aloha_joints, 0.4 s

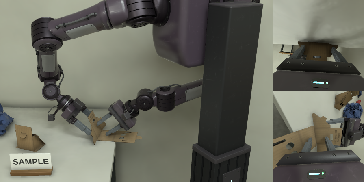R joints 2 3 -80 86 28 -35 96, 285 238 34, 51 57 -64, 43 48 77, 45. L joints 64 51 -109 69 -72 44 149, 318 275 37, -52 -58 -63, 75 -67 -1, 94. Torso joints 863. Base. Camera -831 787 660, 79 -49 -36, -53 -85 1
[1.123, 0.893, -1.903, 1.213, -1.250, 0.769, 2.607, 0.86, 0.027, 0.045, -1.405, 1.507, 0.497, -0.618, 1.676, 0.40, 0.863, 0.000, 0.000, 0.000]

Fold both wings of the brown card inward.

[1.090, 0.919, -1.866, 1.284, -1.214, 0.724, 2.661, 0.86, 0.027, 0.044, -1.403, 1.499, 0.494, -0.615, 1.679, 0.41, 0.863, 0.000, 0.000, 0.000]
